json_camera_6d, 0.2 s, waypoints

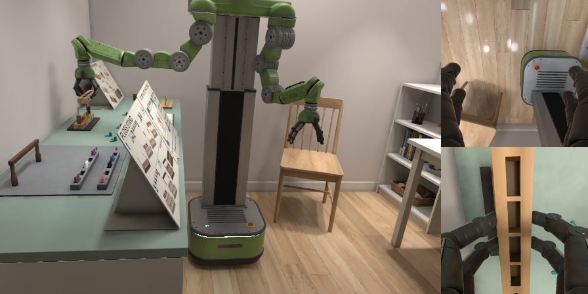R -687 -268 1700, -7 89 45, 99 0 14, 33, tips 18 -24 146, 18 25 146, -18 25 146, -18 -24 146. L 401 -31 1550, -6 94 33, -99 -1 -13, 126, tips 18 74 147, 18 -74 147, -18 -74 147, -18 74 147. Base. Camera 502, 6 -94 -33
{"right": {"position": [-0.687, -0.268, 1.700], "rotation": [-0.127, -0.454, 0.882, 0.990, 0.003, 0.143], "gripper": 0.033, "thumb": [0.018, -0.024, 0.146], "index": [0.018, 0.025, 0.146], "middle": [-0.018, 0.025, 0.146], "ring": [-0.018, -0.024, 0.146]}, "left": {"position": [0.401, -0.031, 1.550], "rotation": [0.121, 0.335, -0.934, -0.991, -0.015, -0.134], "gripper": 0.126, "thumb": [0.018, 0.074, 0.147], "index": [0.018, -0.074, 0.147], "middle": [-0.018, -0.074, 0.147], "ring": [-0.018, 0.074, 0.147]}, "base": [0.000, 0.000, 0.000]}

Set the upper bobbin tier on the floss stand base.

{"right": {"position": [-0.706, -0.250, 1.683], "rotation": [-0.138, -0.450, 0.882, 0.987, 0.009, 0.158], "gripper": 0.019, "thumb": [0.018, 0.002, 0.134], "index": [0.018, -0.012, 0.128], "middle": [-0.018, -0.013, 0.127], "ring": [-0.018, 0.013, 0.128]}, "left": {"position": [0.401, -0.031, 1.550], "rotation": [0.121, 0.335, -0.935, -0.991, -0.016, -0.134], "gripper": 0.126, "thumb": [0.018, 0.074, 0.147], "index": [0.018, -0.074, 0.147], "middle": [-0.018, -0.074, 0.147], "ring": [-0.018, 0.074, 0.147]}, "base": [0.000, 0.000, 0.000]}
